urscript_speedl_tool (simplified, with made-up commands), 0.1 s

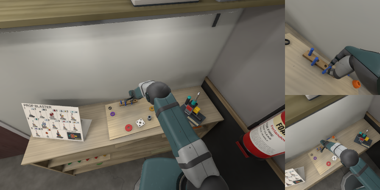R -94 857 631, -10 99 -3, -26 0 97, 0, tips 15 34 124, 18 54 126, 6 44 64. Base. Head 11 51. Camera 927, 0 78 63, 100 0 0

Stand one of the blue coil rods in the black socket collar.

speedl(in_tool([-0.064, -0.045, -0.082, -0.03, 0.03, 0.14]), a=5)
rq_move(255)
set_thumb([0.000, 0.000, 0.000])
set_index([0.000, 0.000, 0.000])
set_middle([0.000, 0.000, 0.000])
set_base([0.000, 0.000, 0.00])
set_head([0.00, 0.00])
